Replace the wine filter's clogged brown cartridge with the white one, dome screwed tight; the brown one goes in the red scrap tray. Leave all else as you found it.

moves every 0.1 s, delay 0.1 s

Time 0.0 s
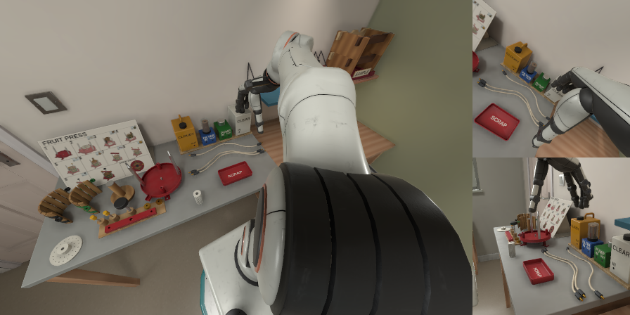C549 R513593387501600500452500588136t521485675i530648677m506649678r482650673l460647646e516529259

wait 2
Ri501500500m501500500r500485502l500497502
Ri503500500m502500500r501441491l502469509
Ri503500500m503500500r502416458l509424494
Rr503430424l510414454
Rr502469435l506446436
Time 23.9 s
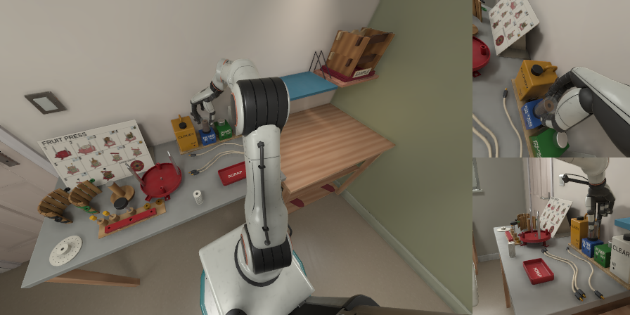C549 R458625426500600500411500545045t523533677i534599678m509599678r486560580l469559572e510539317

R500500499500529500500t499494500i500506500m500506500r500499502l501496504
R500500498500530500500t499496500i500503500r500498508l500499506
R500499498501527499500i500501500l502497506
R499499498501525499500l501499508
R500499499501523499500r500500503
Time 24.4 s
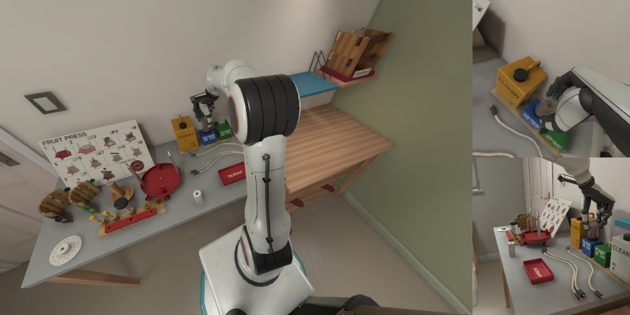C549 R458625426500600499445500584055t522528677i534604678m509604678r486558588l470555580e510534306

R500500499501522499500r500500503
R499499498501522499500r500500503l500500502
R500499498500522499500r500500503
R500499499500523499500r500500503
R500500499500525499500
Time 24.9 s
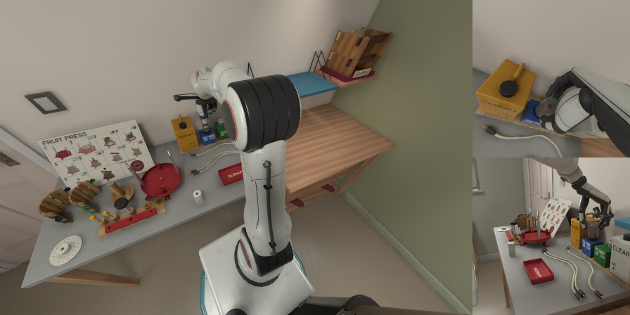C549 R458625426499600499485500599055t522528677i534604678m509605678r486557592l469555584e508533303

R500500499500528498500
R501500499500532498500
R501500500500538498500
R500499500500541498500t499503500i500498500m500498500
R499500499500537498500t499506500i500495500m500495500
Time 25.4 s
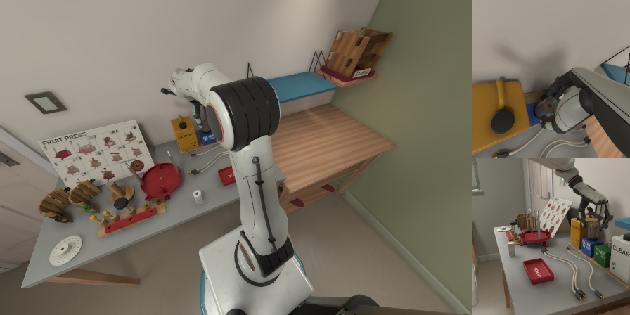C549 R458625426499600500548501588054t522529677i534604678m509604678r486557593l469555585e499537308

R500500499500529499500m500495500
R501500499499516499500t500505500i500495500m500495500
R501500499499503499500t500505500i500495500m500495500
R501500499499490499500t501500500i500495500m500495500
R501499499500478499500t500499500i500495500m500500499
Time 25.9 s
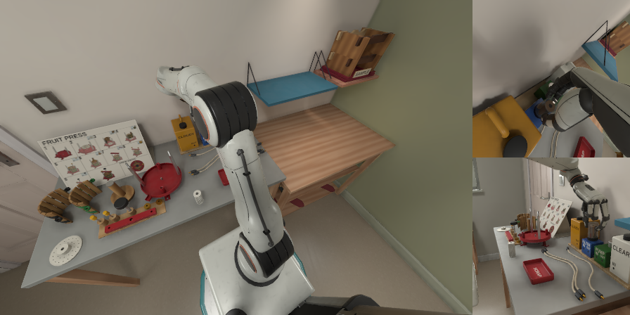C549 R458625426500600500561500579042t522534677i534596678m509597678r486557593l469555585e495540312

R502500499500467500500t500507499i499498500m500497499l501500499
R501500499500459501500t500515497i499496499m500495498r499500496l501501497
R501499499500459501500t501521495i499494498m500492498l501501496
R502499499501465502500i499493498r500500496l501501496
R502498499501470502500i499491498m500491498r500500496l501501496
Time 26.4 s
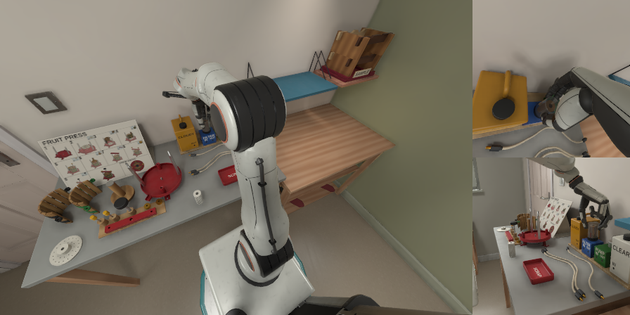C549 R458625426501600499502501600039t522536677i534596678m509596678r486557589l470556581e505533304

R502498500500474501500t500519496r500501496
R501498500500476501500r500501496l500501497
R502498500500477502500r500501496l500501497
R502498500500478502500
R501498500500478501500r500501496l500501497
